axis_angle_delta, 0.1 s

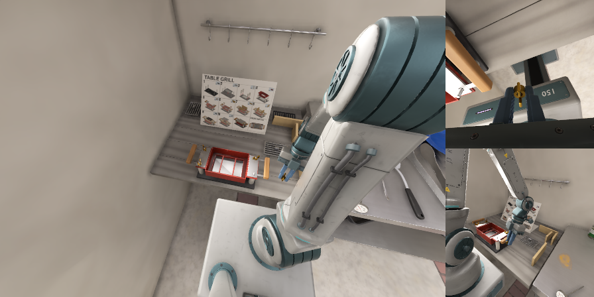R 292 -37 149, -35 12 -93, -33 -94 0, 16. Base. Camera -6 164 717, 56 11 -82, 19 -98 0

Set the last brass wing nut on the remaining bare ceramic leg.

position: 0.4 3.9 0.4; rotation: 0.00 0.00 1.00 17.1; gripper: 0.0
base: 0.0 0.0 0.0
